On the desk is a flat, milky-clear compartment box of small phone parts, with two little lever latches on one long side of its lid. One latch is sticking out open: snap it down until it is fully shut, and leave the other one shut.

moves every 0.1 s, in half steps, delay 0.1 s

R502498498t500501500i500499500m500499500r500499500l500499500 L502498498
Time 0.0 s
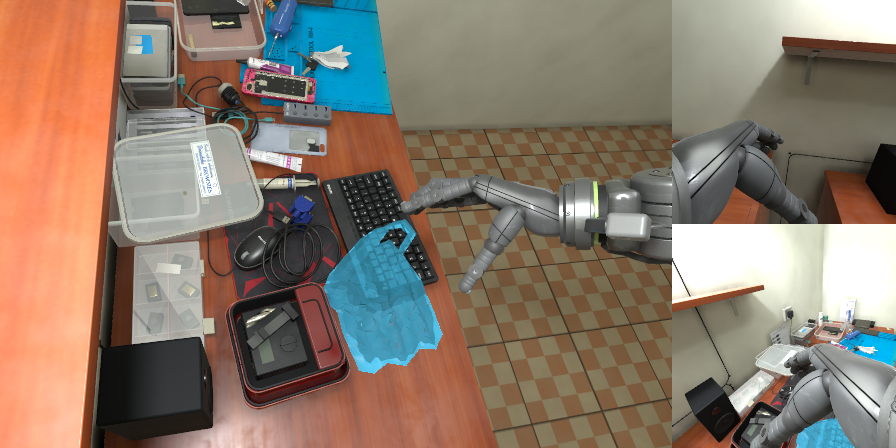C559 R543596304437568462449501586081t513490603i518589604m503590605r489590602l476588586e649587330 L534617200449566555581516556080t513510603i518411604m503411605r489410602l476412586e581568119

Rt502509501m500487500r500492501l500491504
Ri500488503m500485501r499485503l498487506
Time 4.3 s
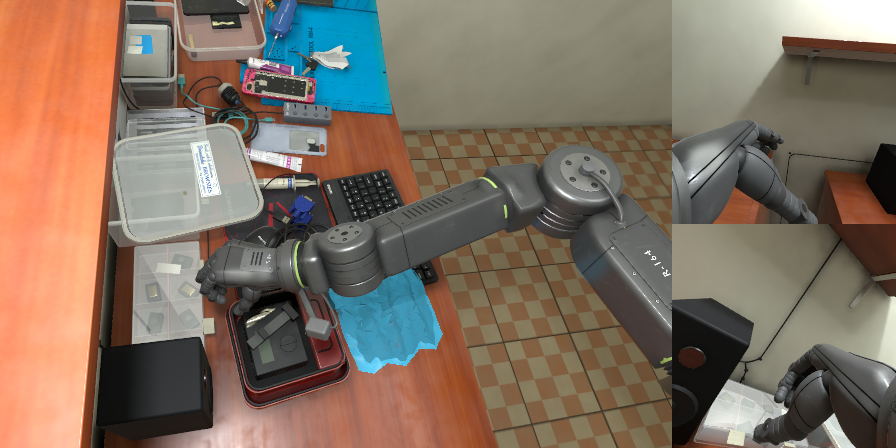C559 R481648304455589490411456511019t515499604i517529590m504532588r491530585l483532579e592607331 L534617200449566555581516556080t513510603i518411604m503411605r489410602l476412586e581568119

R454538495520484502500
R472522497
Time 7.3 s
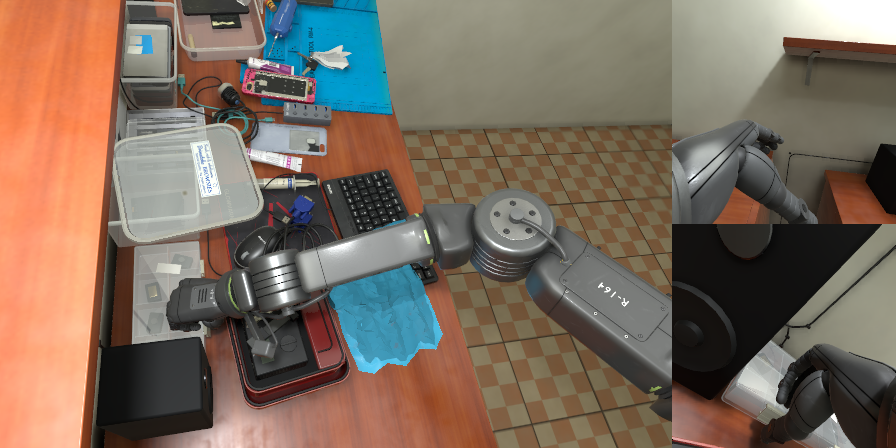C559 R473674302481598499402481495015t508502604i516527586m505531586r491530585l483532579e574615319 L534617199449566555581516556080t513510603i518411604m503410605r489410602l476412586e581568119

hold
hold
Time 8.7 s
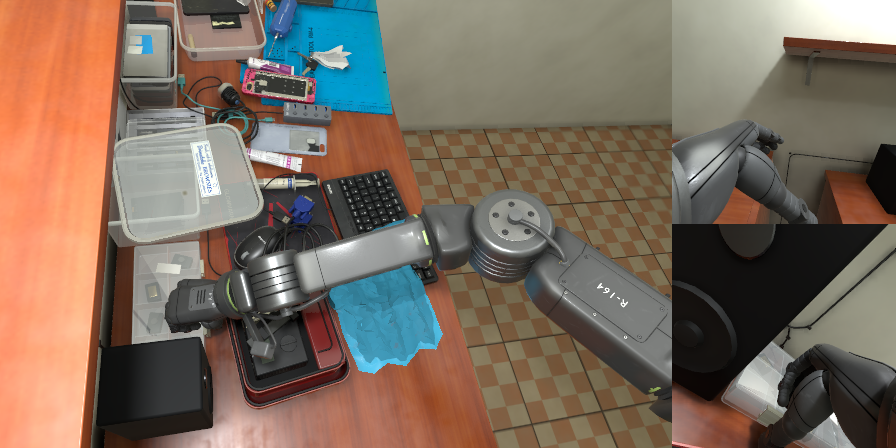C559 R472674302481598499402481494022t507493603i514526585m505530585r491530585l483532579e573615319 L534617199449566555581516556080t513510603i518411604m503411605r489410602l476412586e581568119

Rt500502501i501510509m500502505
Rt501505501m499505507
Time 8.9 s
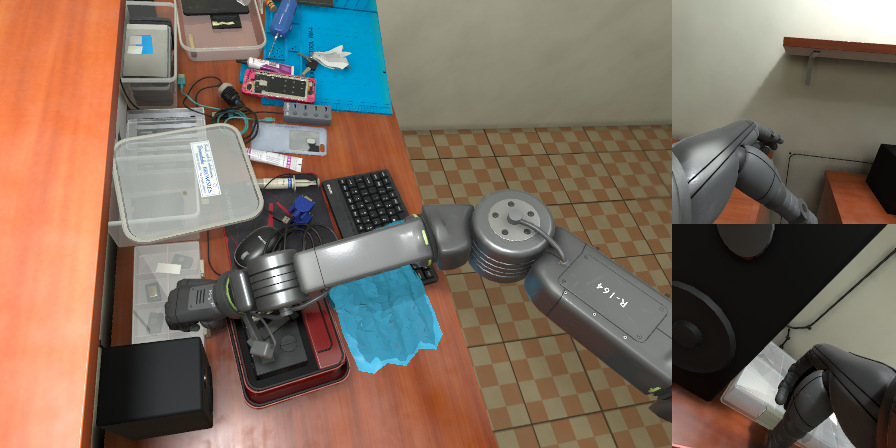C559 R472674302481598499402481494027t506487602i518526586m506528586r491530585l483532579e573615319 L534617199449566555581516556080t513510603i518411604m503410605r489410602l476412586e581568119

Rt501504501i501510509m499508509
Rm499510509
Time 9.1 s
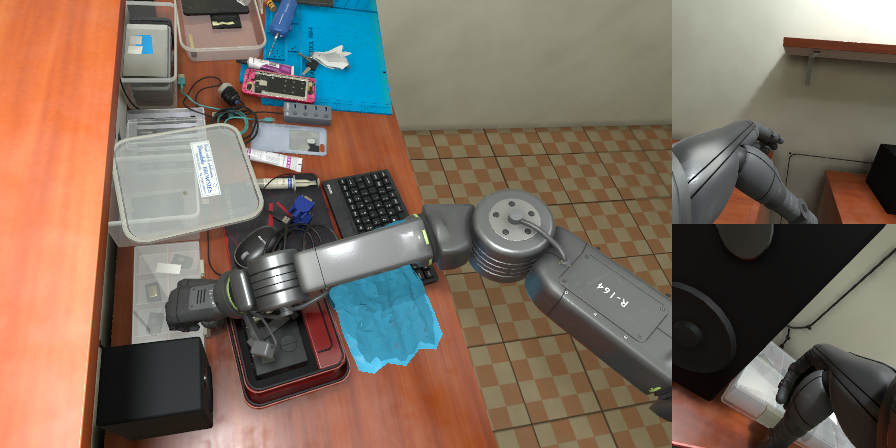C559 R472674302481598499402481494025t506491603i517527586m506529586r491530585l483532579e573615319 L534617199449566555581516556080t513510603i518411604m503410605r489410602l476412586e581568119

Ri501510508m500510509
Rm501510509
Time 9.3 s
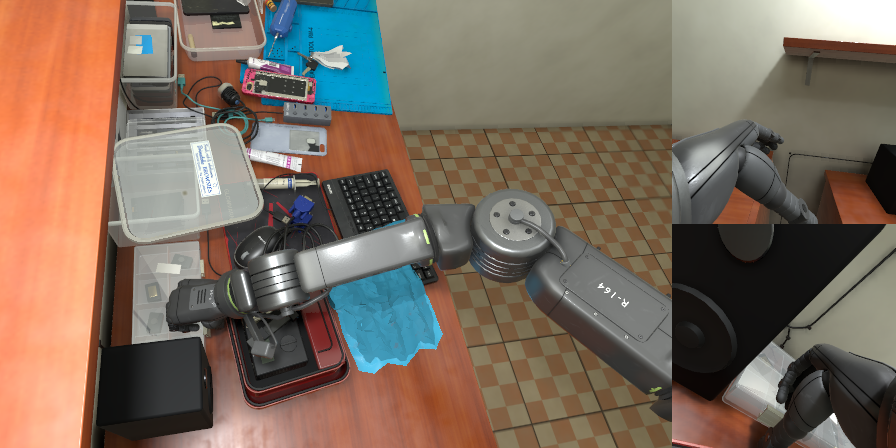C559 R473674302481598499402481494024t507493603i516529587m503529587r491530585l483532579e573615319 L534617199449566555581516556080t513510603i518411604m503411605r489410602l476412586e581568119

R500524504i501507507m501510509
Ri501505506
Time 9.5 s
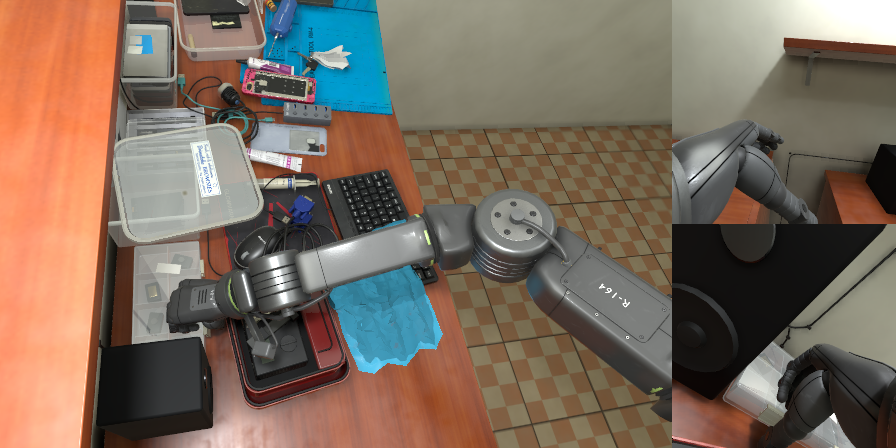C559 R473674302481598499402481494025t507493603i516530587m503531587r491530585l483532579e573615319 L534617199449566555581516556080t513510603i518411604m503410605r489410602l476412586e581568119

Ri501503505m499510509
Rt504518501i500501503
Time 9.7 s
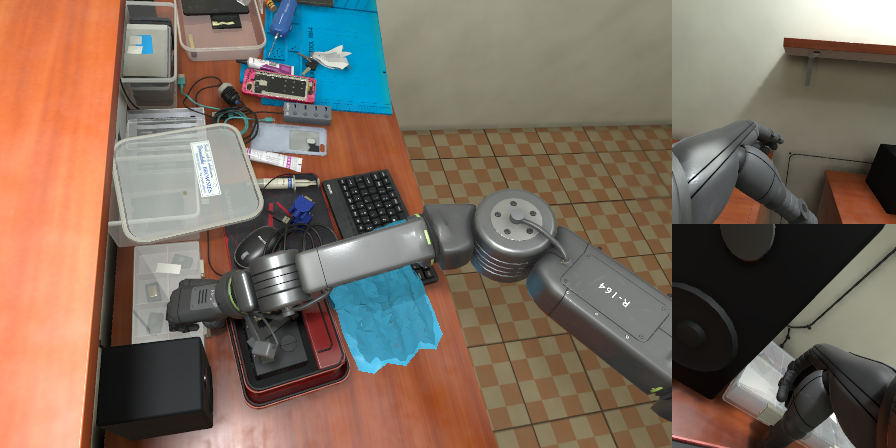C559 R473674302481598499402481494025t507493603i517530587m504531587r491530585l483532579e574615319 L534617199449566555581516556080t513510603i518411604m503411605r489410602l476412586e581568119

Rt505530501i499500503m499509508
Ri499500503m499508508
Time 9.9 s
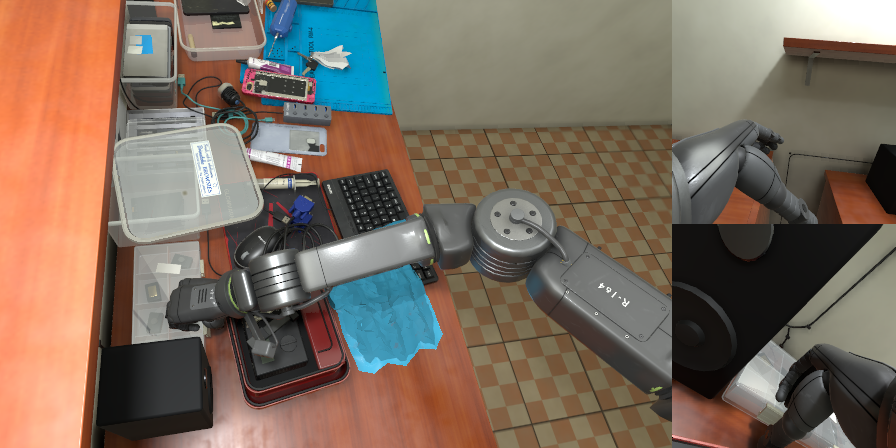C559 R473674302481598499402481494021t508496604i518529587m505532587r491530585l483532579e574615319 L534617199449566555581516556080t513510603i518411604m503411605r489410602l476412586e581568119

Rt506528498i499500502m499507507
Rt508530496i499501503m499504506
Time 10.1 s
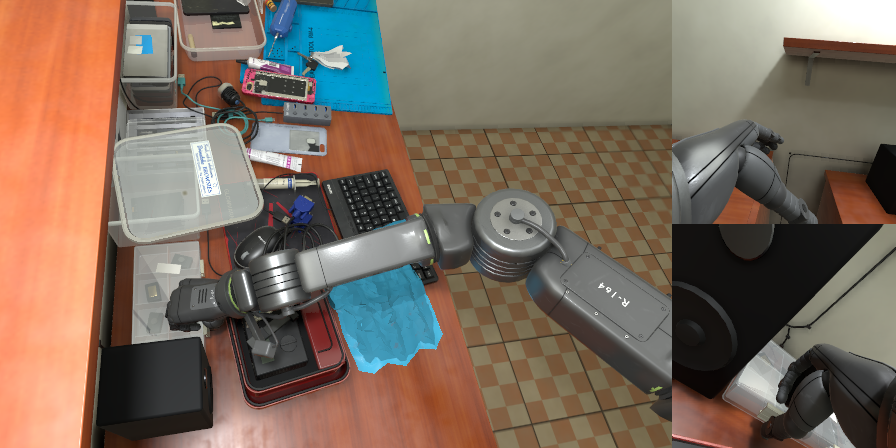C559 R473674302481598499402481494013t509505605i517528586m505533587r491530585l483532579e574615319 L534617199449566555581516556080t513510603i518411604m503411605r489410602l476412586e581568119

Rt508532495i499502504m500501504
Rt509533493i500503505m499497502
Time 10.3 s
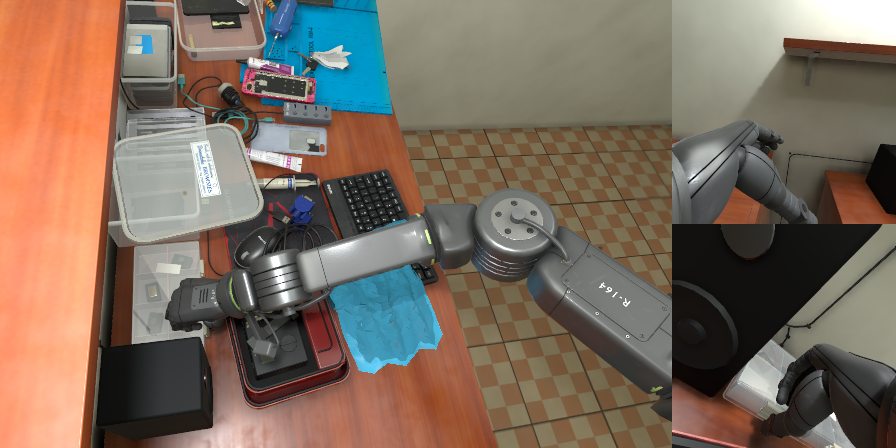C559 R473674302481598499402481494011t510507605i516527586m505534587r491530585l483532579e574615319 L535617199449566555581516556080t513510603i518411604m503411605r489410602l476412586e581568119

Rt508533493i501505506m499494500
Rt508533493i502507508m499493499
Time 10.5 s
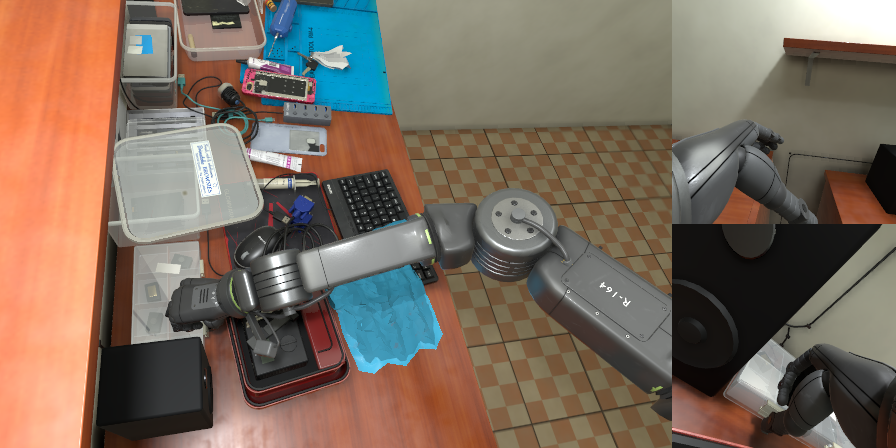C559 R473674303481598500402481494009t512508605i515527586m505533587r491530585l483532579e574615319 L535617199449566555581516556080t513510603i518411604m503411605r489410602l476412586e581568119

hold
hold
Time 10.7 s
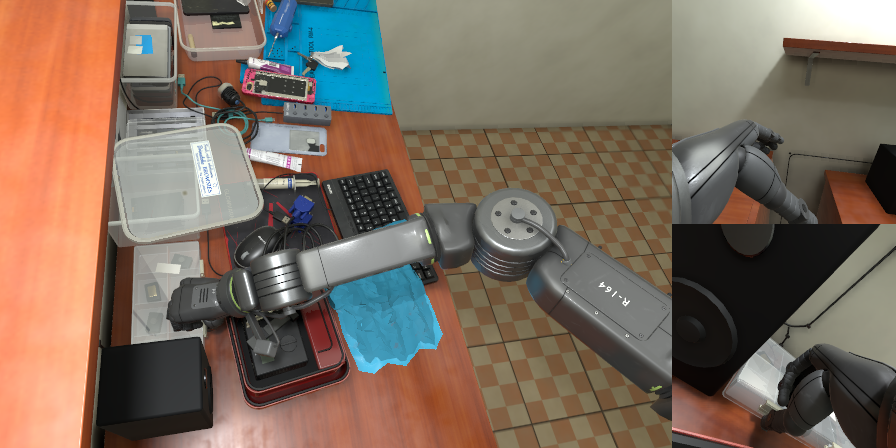C559 R473674303480598500402480494007t513509605i514526585m504530586r491530585l483532579e574615319 L534617199449566555581516556080t513510603i518411604m503411605r489410602l476412586e581568119

Ri502504506m501504504
Ri502506507m501508507
